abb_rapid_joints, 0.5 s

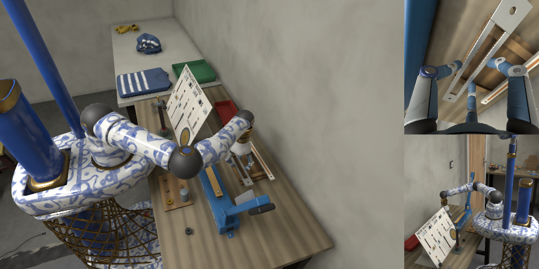R joints 53 93 80 93 -94 81 39, 558 -74 815, 0 -1 -100, 100 1 0, 55, tips 0 -29 147, 33 20 147, -33 20 148. Torso joints 583. Base. Camera 217 -677 1642, 20 69 -69, 95 -30 -2
MoveAbsJ [53.3,92.7,80.5,92.8,-93.6,80.9,39.4], vmax, fine, tool0;
g_MoveTo 54.7;
Set_thumb [0.0,-28.7,146.7];
Set_index [33.3,20.4,147.2];
Set_middle [-33.0,19.7,148.2];
Set_torso [583.0];
Set_base [0.0,0.0,0.0];

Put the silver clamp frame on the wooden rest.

MoveAbsJ [54.4,93.3,79.3,94.5,-95.8,78.5,40.7], vmax, fine, tool0;
g_MoveTo 39.8;
Set_thumb [0.0,-24.3,145.5];
Set_index [32.1,18.7,146.9];
Set_middle [-31.4,16.5,147.8];
Set_base [-0.1,0.2,0.0];
